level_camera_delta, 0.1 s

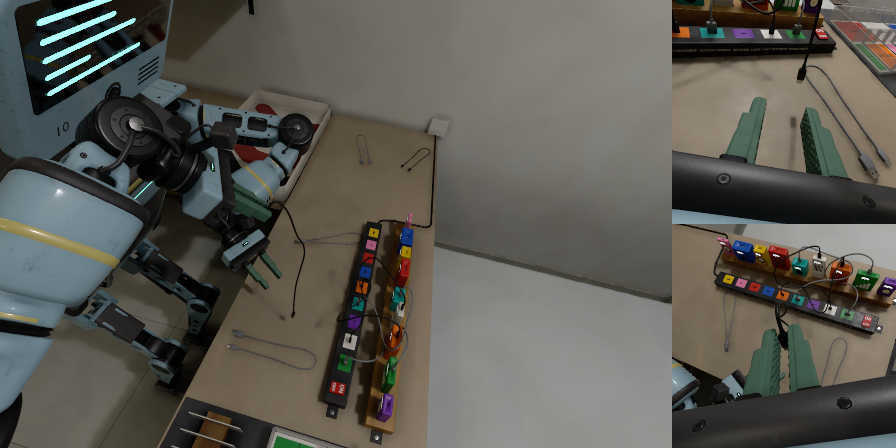R -87 365 356, 66 72 21, 30 0 -95, 9. L -100 683 427, 71 37 -60, -64 -1 -77, 32. Base. Camera 767, 7 73 68, 100 -9 0

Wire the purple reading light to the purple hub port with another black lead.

R501500502500500500491 L498506497502497501500
